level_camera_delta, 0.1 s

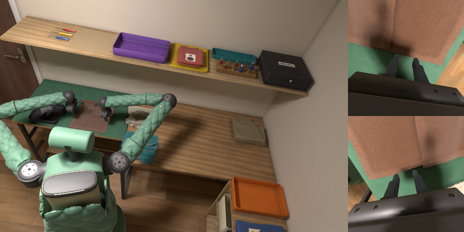R -347 1477 1271, 1 99 13, 10 -13 99, 34. L -614 1476 1298, 1 99 13, -10 13 -99, 34. Base. Camera 1547, 11 73 68, 99 -15 0

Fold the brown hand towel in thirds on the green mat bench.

R495503464497500500500 L495504465497500499500 B500500500
